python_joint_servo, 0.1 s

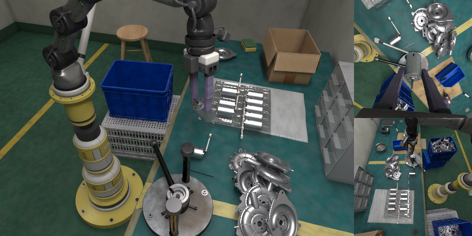R joints 16 35 6 52 -7 78 113, 547 -183 308, 11 -16 -98, 78 -60 18, 39. Camera 613 -673 732, -18 69 -70, 97 26 0
arm.servo_j([0.272, 0.611, 0.110, 0.911, -0.126, 1.361, 1.980])
arm.gripper.move(0.039)

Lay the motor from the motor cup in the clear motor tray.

arm.servo_j([0.240, 0.552, 0.150, 0.985, -0.047, 1.277, 2.128])
arm.gripper.move(0.000)
